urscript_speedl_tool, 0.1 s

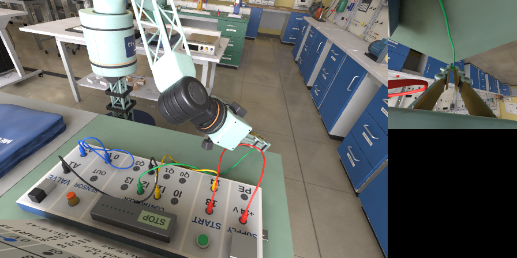R 251 416 489, 76 57 31, -38 0 93, 11. Camera 1279, 5 61 79, 100 -8 0

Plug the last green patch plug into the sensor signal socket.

speedl(in_tool([-0.121, 0.028, -0.178, -0.06, 0.40, 0.06]), a=5)
rq_move(254)
